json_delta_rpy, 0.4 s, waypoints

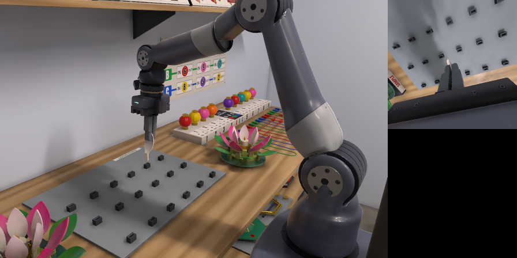R 561 -2 178, 0 7 -100, -5 -100 -7, 3. Base. Camera -26 664 525, 51 -79 -34, -83 -56 4

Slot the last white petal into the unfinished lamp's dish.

{"arm": {"position": {"x": -30.0, "y": -65.7, "z": 10.9}, "rotation": {"roll": -0.5, "pitch": 0.1, "yaw": -32.3}, "grip": 0.00}}
